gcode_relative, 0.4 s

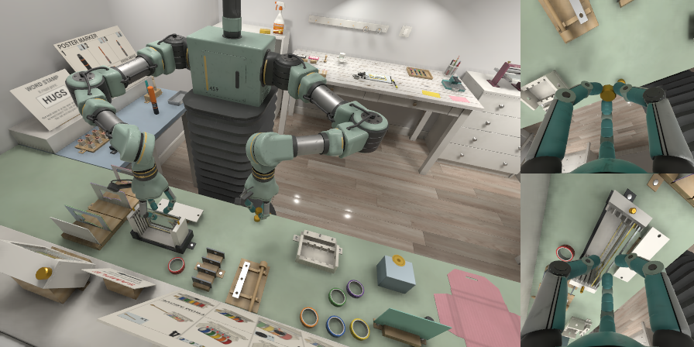R 545 -39 128, 4 1 -100, -100 -1 -4, 26, tips 0 -21 146, 19 11 146, -18 11 147. L 449 255 144, 1 0 -100, 11 -99 0, 20, tips 0 19 146, 14 -8 146, -15 -10 146. Base. Camera 911 360 742, -71 -17 -68, -29 95 6

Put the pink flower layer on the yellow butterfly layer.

T1 G91 G1 X-34.0 Y-54.1 Z20.9 A0.0 B0.7 C0.0 S26.1
T2 G91 G1 X0.0 Y0.0 Z0.0 A0.0 B0.0 C0.0 S5.2
T2 M100 (index) -0.8 -1.3 0.7
